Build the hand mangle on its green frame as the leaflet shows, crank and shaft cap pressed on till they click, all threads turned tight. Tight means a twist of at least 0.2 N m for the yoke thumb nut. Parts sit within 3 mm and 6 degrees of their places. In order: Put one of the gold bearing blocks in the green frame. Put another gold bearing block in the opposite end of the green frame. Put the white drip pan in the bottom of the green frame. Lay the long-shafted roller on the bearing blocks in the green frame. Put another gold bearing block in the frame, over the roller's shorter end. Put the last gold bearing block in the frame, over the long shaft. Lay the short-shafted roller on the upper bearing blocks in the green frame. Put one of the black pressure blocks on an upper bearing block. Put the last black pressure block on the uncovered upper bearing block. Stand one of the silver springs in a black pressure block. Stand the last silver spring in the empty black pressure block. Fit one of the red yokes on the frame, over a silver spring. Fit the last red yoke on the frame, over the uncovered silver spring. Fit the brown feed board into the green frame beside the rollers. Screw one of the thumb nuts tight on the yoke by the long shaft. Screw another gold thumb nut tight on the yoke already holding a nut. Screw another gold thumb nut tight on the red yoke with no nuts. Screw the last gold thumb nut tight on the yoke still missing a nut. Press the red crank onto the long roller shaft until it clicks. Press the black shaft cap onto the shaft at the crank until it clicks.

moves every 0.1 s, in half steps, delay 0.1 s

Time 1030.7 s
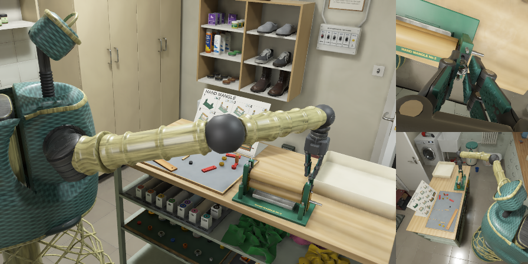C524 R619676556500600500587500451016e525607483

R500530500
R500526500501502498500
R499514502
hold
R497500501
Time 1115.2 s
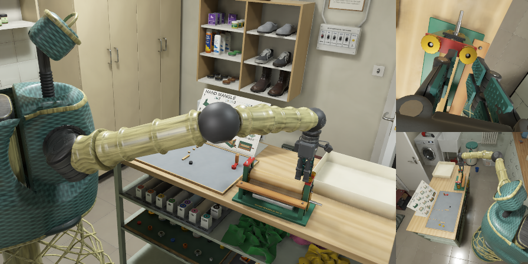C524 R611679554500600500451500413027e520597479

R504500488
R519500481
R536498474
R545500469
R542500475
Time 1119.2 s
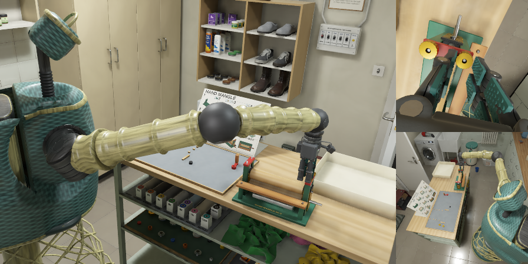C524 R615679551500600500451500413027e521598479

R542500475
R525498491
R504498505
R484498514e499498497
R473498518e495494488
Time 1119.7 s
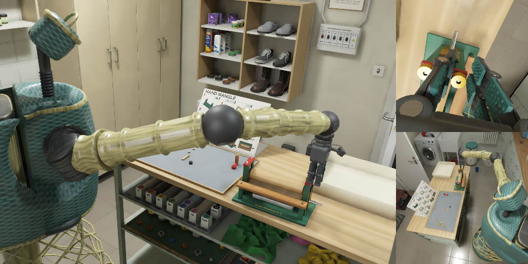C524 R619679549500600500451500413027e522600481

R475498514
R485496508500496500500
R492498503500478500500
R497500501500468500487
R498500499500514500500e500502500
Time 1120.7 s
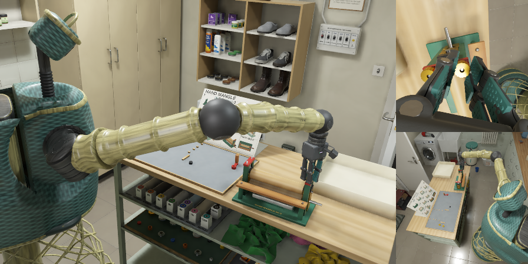C524 R616679551500600500406500466022e520595483

R497498501498606499500e493476519
R497498501499608497500
R497498501501576498500
R497498501500532500500
R497498501500508500500
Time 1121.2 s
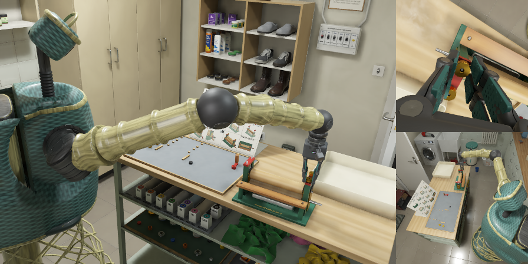C524 R616679551500600501407500538022e518589487

hold
R497498501500502500500
R497498501500516500500e502502501
R497498501500534500500
R497498501500530500500
R497498501498514499500
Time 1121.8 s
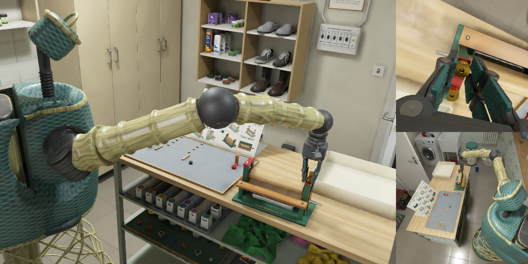C524 R616679551500600501414500551022e518589488

hold
hold
R499498502500502500510
R499498502500502500505
hold
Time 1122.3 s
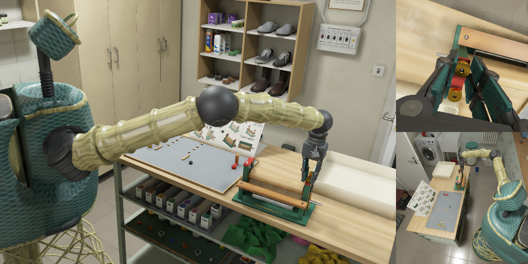C524 R616679551500600500416500554031e518588488

R497498501
R497498501500488500500
R499498502500446500500e506516485
R499500502499408502500
R501502498499394502500e507528477
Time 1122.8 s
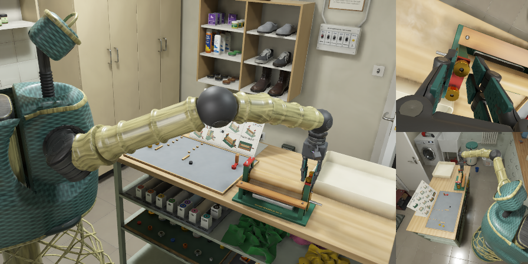C524 R616679551500600500405500530027e519591486

R500500500500392500500
R497498501500392500500e507524479
R497496501500392500500
R499498502499390502500e506524485
R500500500499404502500
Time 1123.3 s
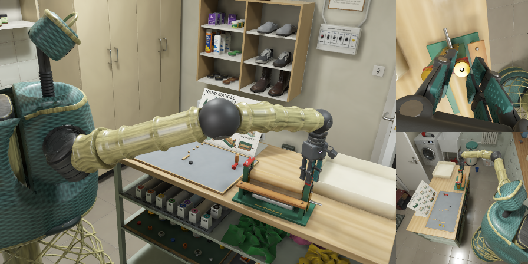C524 R616679551500600500424500435027e520597481

R503502495500444500500
R507498490
R521498486
R528498485
R519500494
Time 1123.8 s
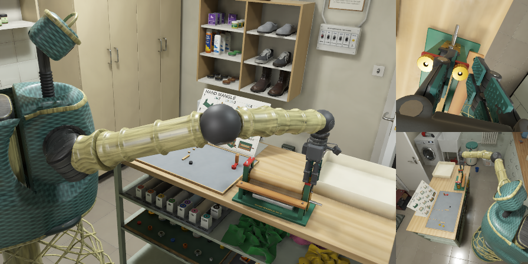C524 R619679549500600500451500413027e522600481

R498500508
R476498521e497496494
R458496530500500500500e493490487
R450496531e490486484
R457498523
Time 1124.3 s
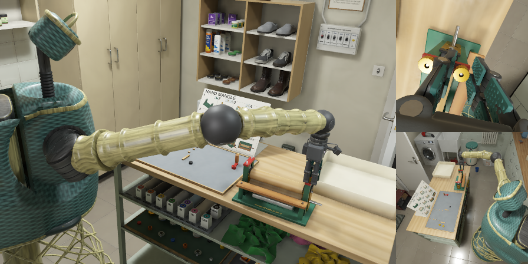C524 R615679551500600500451500413027e520598479

R476498508
R497498492
R518500482
R527502482
R523502487
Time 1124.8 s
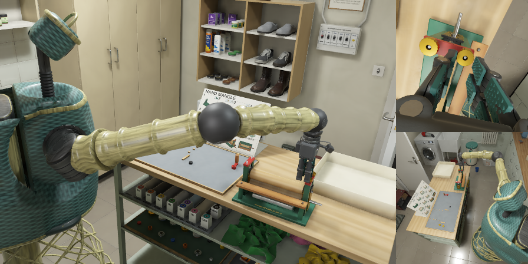C524 R613679552500600500451500413027e520598479

R512500495498494499500
R504496497498474499500
R499496502500474500487
R499498502500526500500e500500500
R500500504500580500500
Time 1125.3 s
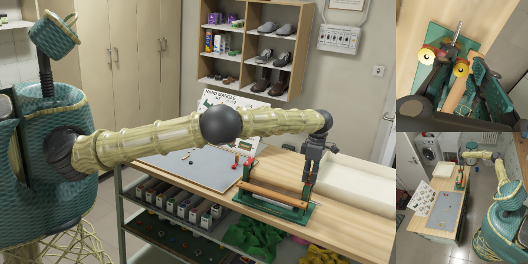C524 R616679550500600500460500408024e521599480

R497500501500604500500e495480513
R497498501499608497500
R497498501498608499500e494480515
R497498501500610500500
R497498501500610500500
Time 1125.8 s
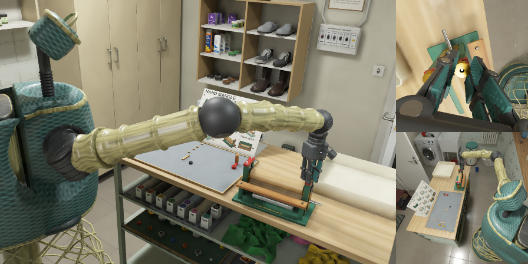C524 R616679551500600500403500477023e520593484

R497498501498606499500e493476521
R497498501498572499500
R499498502500530500500
hold
hold
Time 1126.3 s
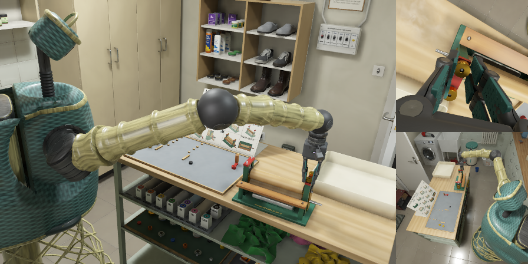C524 R616679551500600500408500538022e519590487

R497498501500520500500
R497498501500536500500
R497496501498528499500
hold
hold
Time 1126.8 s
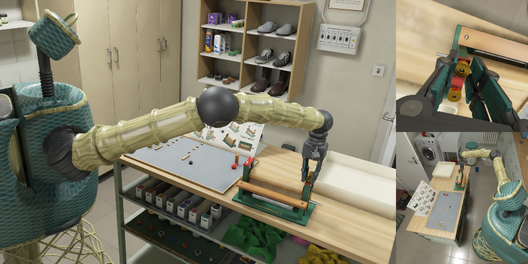C524 R616679551500600500415500553022e518588488

R497496501500502500510
R497496501500502500509
R499498502
R499500502
hold
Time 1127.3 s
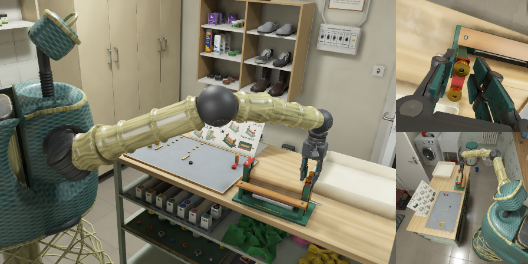C524 R616679551500600500416500554031e518588488

hold
hold
R489478508500496500506
R476460519500490500500e488480492
R454466537500478500500e485476490
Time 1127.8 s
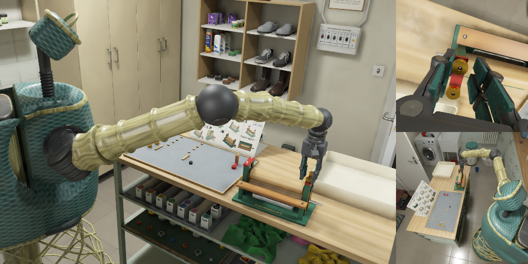C524 R614675552500600500414500551037e517586488

R435486552500468500500e485478490
R424498560500464500500e485476494
R422500563500464500500e486478497
R420500562499462502500e488482501
R421498561501462503500e492484503
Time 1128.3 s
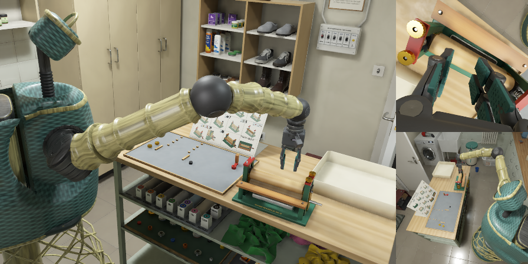C524 R594674568500600500402501521037e513580486

R423500562501462503500e493486505
R420502562500462500500e494488508
R420500562500462500500e494488512
R422498563501462503500e496488516
R423500562501462503500e497490519
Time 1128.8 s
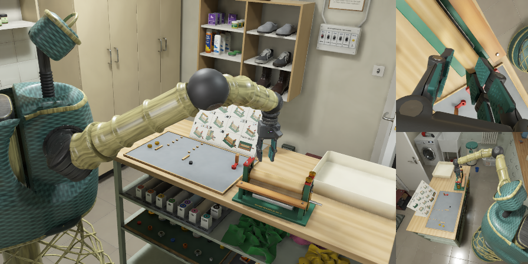C524 R573674584500600500401500485037e511576489

R423502562500462500500e498490521
R420500562500460500500e499492524
R420500562501462503500e500492527
R420506562501464503500e500494531
R420512562502464501500e501496537
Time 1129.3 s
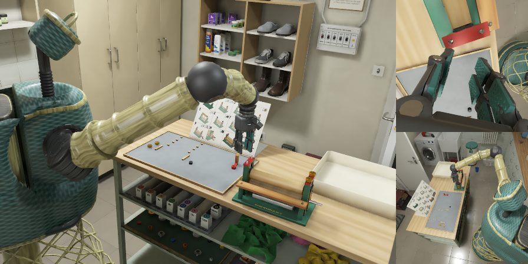C524 R552674601500600500413500451037e510573497

R420518562500464500500e503500542
R420522562500464500500e506504546
R420526562501462503500e506506550
R422522563501462503500e505506552
R422522563500462500500e505506556
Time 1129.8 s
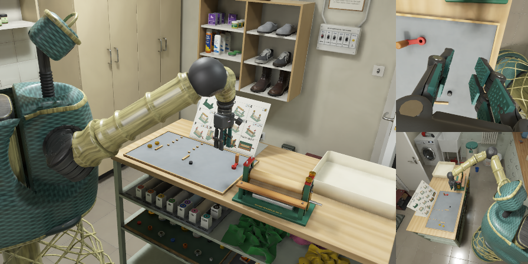C524 R530680618500600500435500424037e511573510

R422524563500462500500e504508558
R419524564502460501500e503510560
R420524562502462501500e502512562
R421522561500462500500e499510563
R419522561500462500500e496514568
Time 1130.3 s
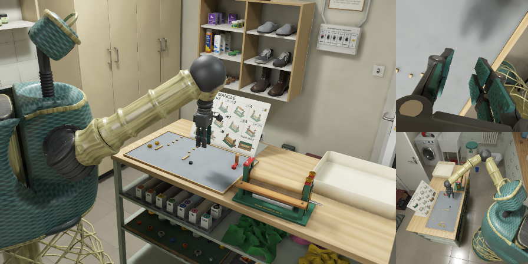C524 R509687635501600500466500406037e512576528

R420524562502462501500e495516570
R423524562501462503500e495516571
R423522562499462502500e492518572
R423522562500462500500e490522571
R421524561502462501500e488524570
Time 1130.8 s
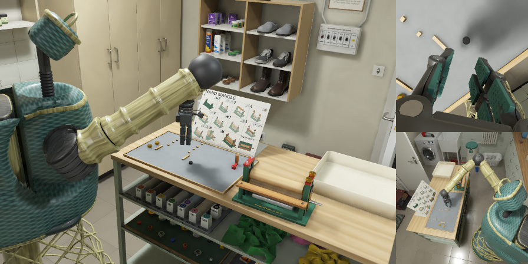C524 R488693652500600499502499400037e509580548

R421522561502460501500e485522573
R423524562500460500500e484526575
R423522562500462500500e480526573
R422524559502462501500e478528572
R424522560502462501500e474528572
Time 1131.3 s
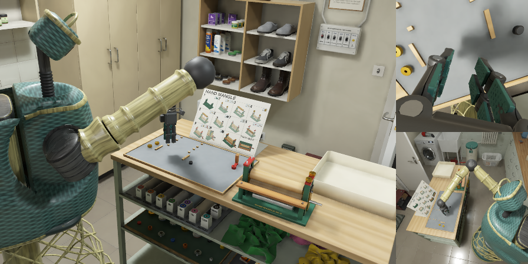C524 R467699668500600499538499408037e504587568

R424522560500462500500e471532573
R423522562500462500500e469536572
R424524560502462501500e469536569
R429524555502466501500e466532566
R448530540502478501500e473530552
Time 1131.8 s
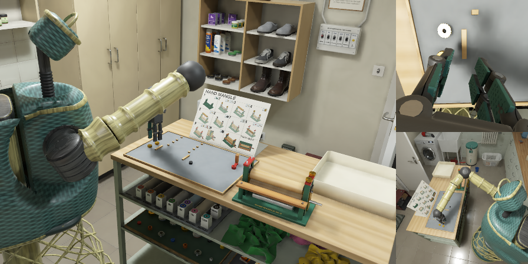C524 R447706684500600499567500426037e496596588

R467534524500490500500e484526535
R488522510
R497508501
hold
hold
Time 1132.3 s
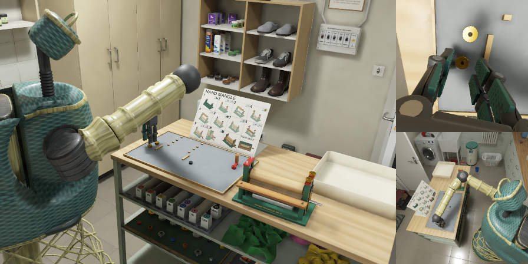C524 R442711688500600499571500429037e493600593

hold
hold
R501500498
R503500499
hold
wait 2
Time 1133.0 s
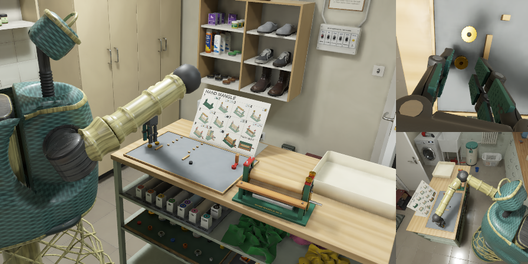C524 R443711688500600499570500429037e493600593

R498518499
R497536496
R498542499e503522508
R500534500e503522506
R498520499
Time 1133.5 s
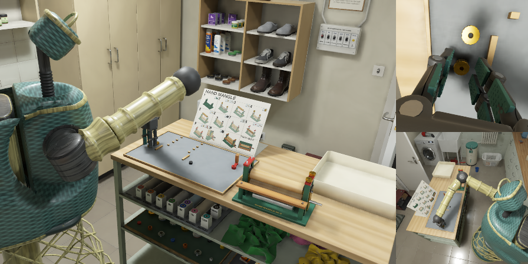C524 R443718687500600499571500429037e494604595

R498506499
hold
R500500500502500501476
hold
hold
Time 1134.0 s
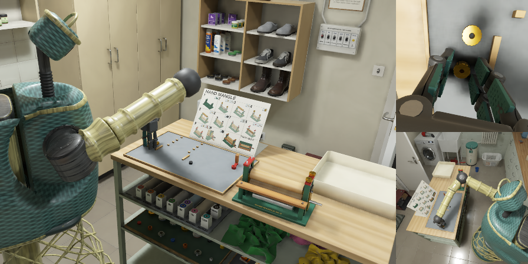C524 R442719687500600500570500429022e494604594

hold
hold
hold
R505472496
R512444490e508468475
R537436472e525464452
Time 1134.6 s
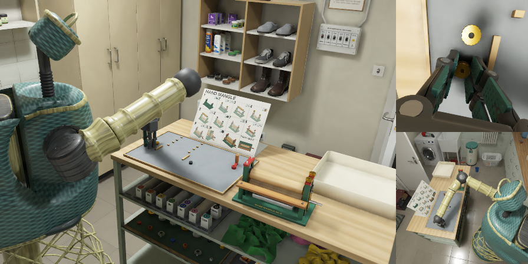C524 R443716687500600500571500429022e495601592

R565444453e539466433
R582458441e549474419
R586468439498502499500e547480418
R587472437e543480417
R589472436e542484414
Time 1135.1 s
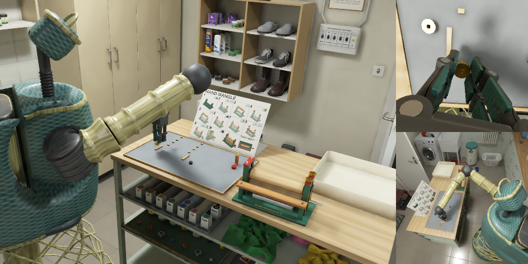C524 R462703673500600501570500429022e506593571

R589472436e541488413
R589472438500502500500e536490413
R587472437e532490413
R588472435498502499500e527492413
R587472437e524494415
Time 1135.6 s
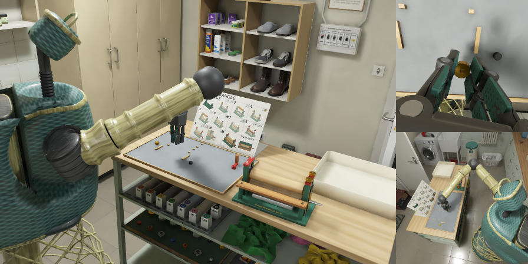C524 R486696656500600501569501428022e516591546

R586472439e521496416
R586472439e518496417
R589472438498502499500e515498420
R589472438e512500421
R587472437e511504422
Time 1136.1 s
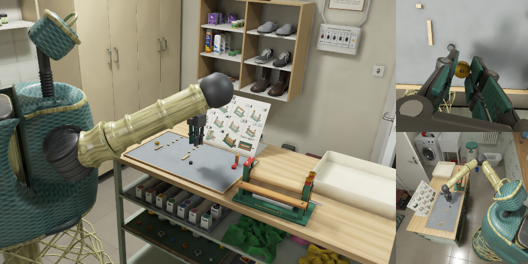C524 R510688639500600500568500427022e521590523

R587472437500502500500e507504425
R586472439e505504430
R587472437e503506434
R587472437498502499500e501506437
R587472437e501508442
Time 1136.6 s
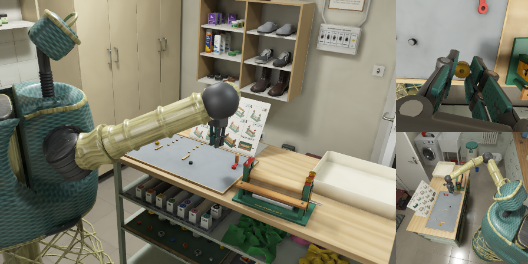C524 R533681621500600501568501426022e522592504

R587472437e499508445
R589472438e499508450
R586472439500502500500e498508456
R582472441e498508461
R576476445e497508467
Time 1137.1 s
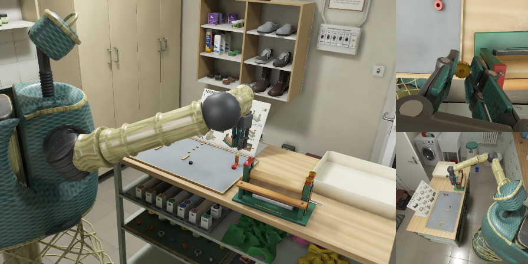C524 R557673604499600501567501425022e521595490

R553492462e500508482
R528508481e502508492
R513512493e503506499
R506508497
R504504497
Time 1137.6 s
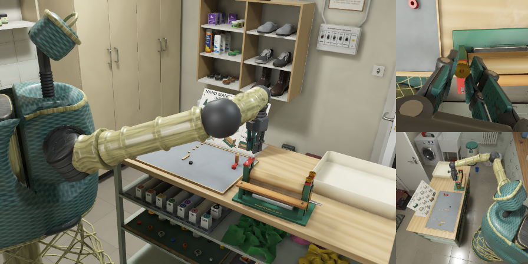C524 R568673597500600500567500425022e522597487

hold
hold
hold
hold
hold
R497498501
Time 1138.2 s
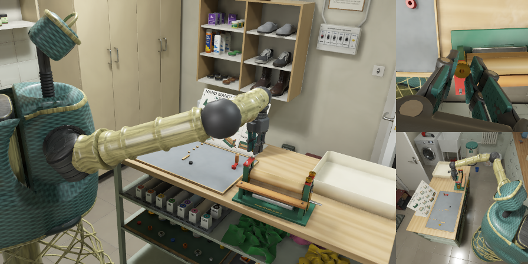C524 R568673596500600501567500425022e522597486

hold
R497498501
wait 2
R490504493
R481508485498502499500
R484510487
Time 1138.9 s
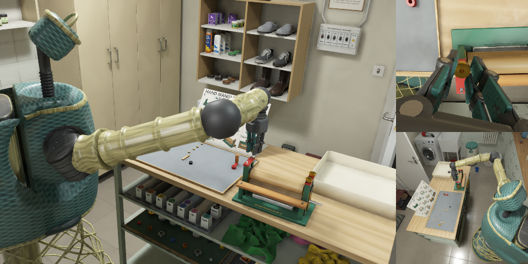C524 R566674595500600500566500425022e521597485

R496508495
R500510500
R499510502
R498508499
R498504499
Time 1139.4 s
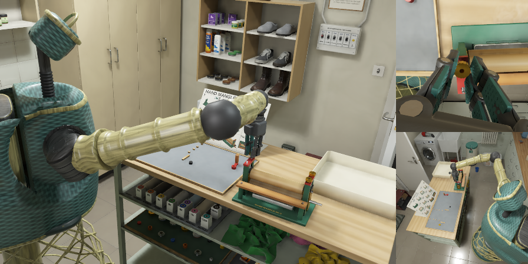C524 R566677594500600500566500425022e521597484

R499502502
hold
hold
hold
R500504500
R500510500500506500500e504510497
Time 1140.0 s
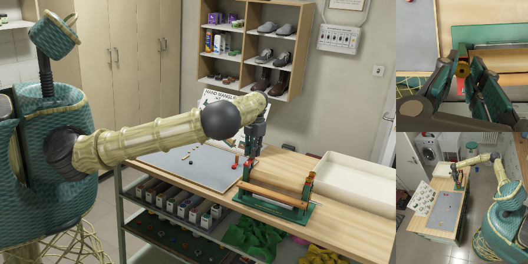C524 R566678594500600500566500425022e521597484

R499508502500544500500e501500503
R497504501500584500500e495484506
R497504501500602500500
R497504501500604500500e491476509
R497504501500606500500
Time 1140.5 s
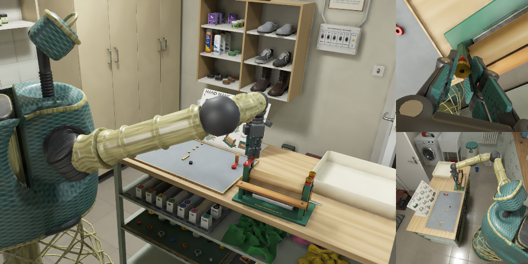C524 R566678594500600500502500400022e520593486

R498504499500604500510e490474511
R497504501500576500505
R499500502501534498500
R502498496
R505498491500500500500
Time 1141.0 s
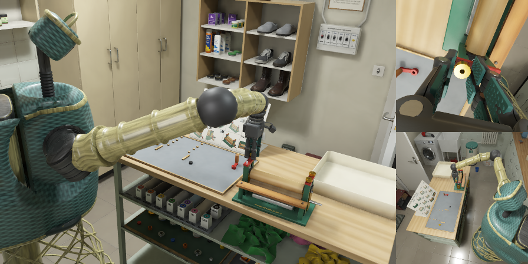C524 R566679594500600500451500413027e518589488

R515500488
R529500483e504512493
R525500486e505512496
R512500499
R487498516
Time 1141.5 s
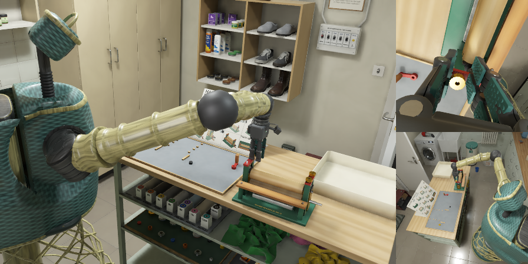C524 R571679591500600500451500413027e519591487

R464498526
R452496532
R454498528e497490510
R468498515e500498500
R488498498
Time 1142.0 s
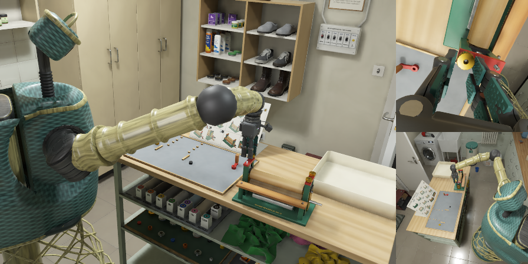C524 R561679597500600500451500413027e518588489

R511500483
R533500475
R544500471
R544500471e506516489
R531500484
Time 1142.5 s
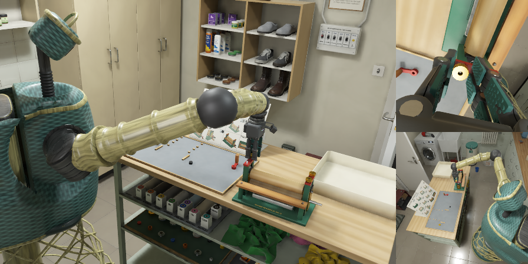C524 R569679592500600501451500413027e519590486

R512500499
R487500516
R467498525
R453498530
R451498529e496490512
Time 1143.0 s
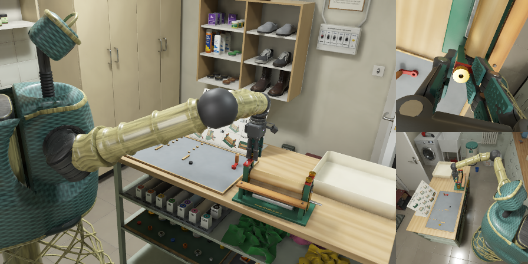C524 R565679595500600500451500413027e518589489

R468500515
R490498497
R513500484
R531500475
R542500472
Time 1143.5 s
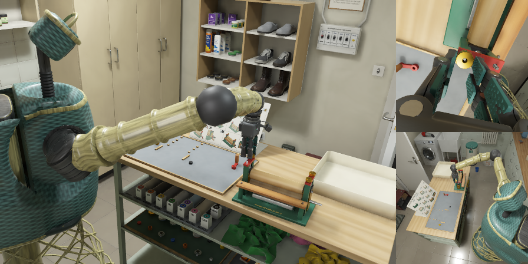C524 R564679595500600500451500413028e518589488

R547500470e506516488
R533500483
R512500499
R485500515
R464498526
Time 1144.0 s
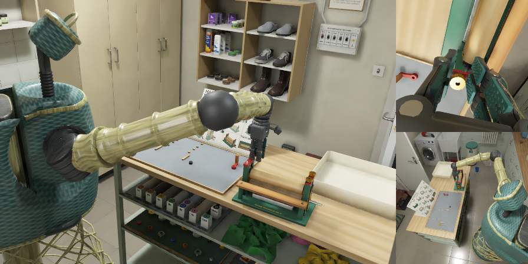C524 R569679592499600500451500413027e519590487

R455498531
R454498528e497492510
R468498515
R488498498
R514500482
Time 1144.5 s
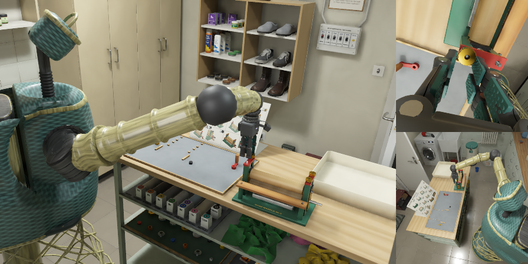C524 R561679597500600500451500413027e518588489

R533500475
R543500473
R544500471e506514489
R531500484e506512497
R512500499
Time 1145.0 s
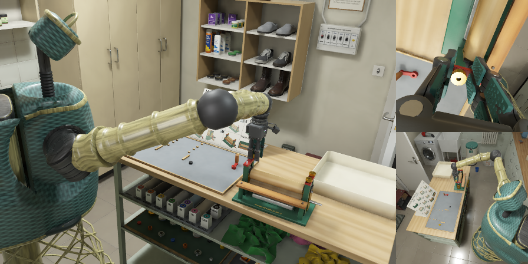C524 R570679591500600501451500413027e519591486

R487500516
R467498525
R453498530
R451498529e497492510
R466500518
